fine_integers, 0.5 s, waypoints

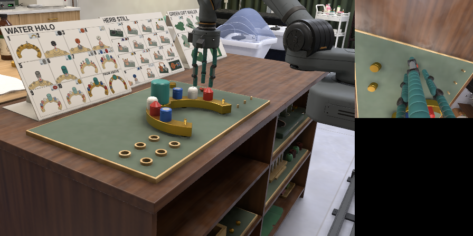R 614 -94 53, 0 1 -100, -50 -87 -1, 51. Base. Camera -85 1132 426, 52 -78 -35, -83 -56 4
61372,-9399,5278,-30281,8112,-2,5119,0,0,0

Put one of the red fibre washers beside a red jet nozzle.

61334,-9480,3834,-30326,8094,81,5120,-5,27,0
